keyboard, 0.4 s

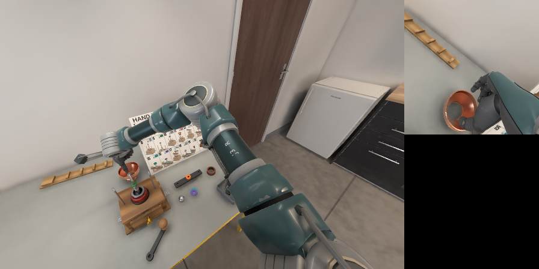R -357 490 408, 0 100 1, -55 -1 84, 39, tips 15 10 124, 15 83 125, 6 44 74, -10 40 66, -22 39 59. Base. Camera 586, 0 61 79, 100 0 0

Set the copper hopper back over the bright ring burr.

> z29 thumb 0 -17 0 index 6 19 0 middle -2 23 43
